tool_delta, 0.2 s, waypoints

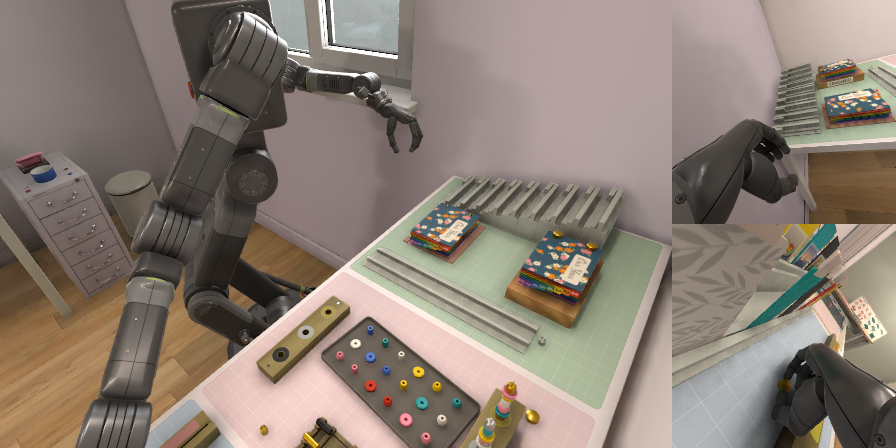R -355 648 115, -16 99 1, -38 -5 -92, 7, tips 17 31 106, 18 63 107, 6 44 65, -10 41 59, -21 41 53. L 169 531 1058, 5 93 -37, -93 18 31, 31, tips 15 -24 124, 21 -70 125, 4 -69 125, -12 -70 122, -28 -72 109. Base. Camera 644, -4 60 80, 100 7 0

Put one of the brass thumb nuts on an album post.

R495501470500500499493t500504499i500496499m500501500r501499500l501500500 L500500500500500499500i500500500m500500500r500500500l500500500 B500501500
